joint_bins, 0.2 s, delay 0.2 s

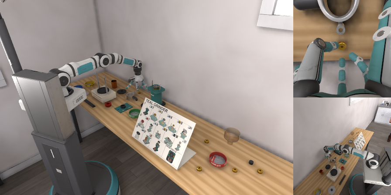R joints 18 80 37 0 63 -27, 756 -229 57, -1 0 -100, 99 15 -1, 37, tips 0 -27 147, 110 -36 132, 15 21 147, -15 21 147, -112 -37 129. Torso joints 773. Base. Camera -813 -1011 983, 79 35 -51, 39 -92 -4

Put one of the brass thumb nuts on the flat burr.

128 129 127 128 129 127 59 128 128 128 128 128 128 128 128 128 128 128 128 128 128 128 128 128 128 128
